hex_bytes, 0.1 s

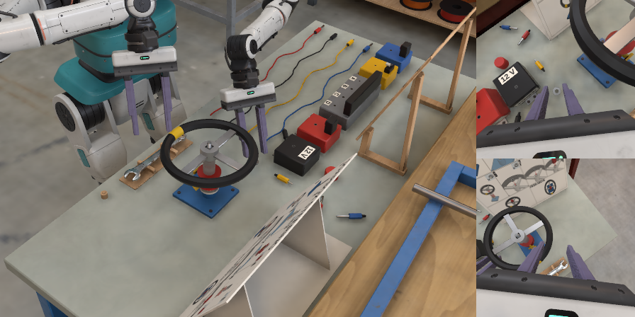R -158 786 939, 9 90 -42, -98 1 -21, 58. L 75 958 1062, 17 89 -43, -93 0 -36, 36. Base. Camera 997, 2 68 73, 100 -3 0

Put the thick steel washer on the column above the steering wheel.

7BC8DE7D184F8037578B77FF7FB818800800800B75800800800
